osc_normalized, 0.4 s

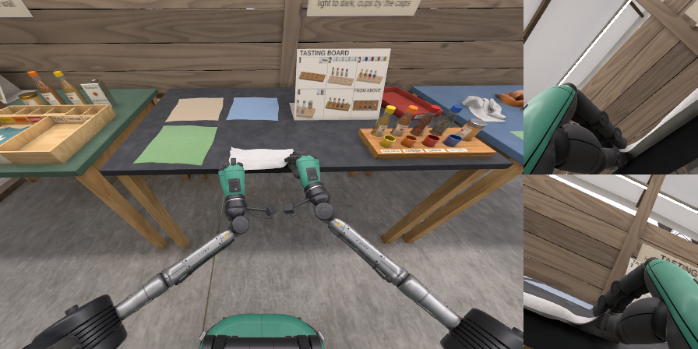R 608 -100 32, 83 32 -45, 47 0 88, 0, tips 16 41 125, 27 48 125, 7 51 127, -10 41 57, -22 42 51. L 594 90 27, 93 20 -32, -33 -1 -95, 0, tips 11 -29 127, 22 -41 122, 5 -42 123, -10 -40 61, -21 -40 55. Base. Head 0 38. Camera 149 0 449, 68 0 -73, 0 -100 0

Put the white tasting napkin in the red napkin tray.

[-0.017, -0.003, -0.032, 0.000, 0.000, 0.000, 0.99, 0.000, 0.000, 0.000, 0.000, 0.000, 0.000, 0.000, 0.000, 0.000, -0.005, 0.007, -0.007, 0.000, 0.000, 0.000, -0.008, -0.002, -0.037, 0.000, 0.000, 0.000, 1.00, 0.000, 0.000, 0.000, 0.000, 0.000, 0.000, 0.000, 0.000, 0.000, 0.001, -0.006, -0.016, -0.004, -0.008, -0.016, 0.000, 0.000, 0.000, 0.000, 0.000]
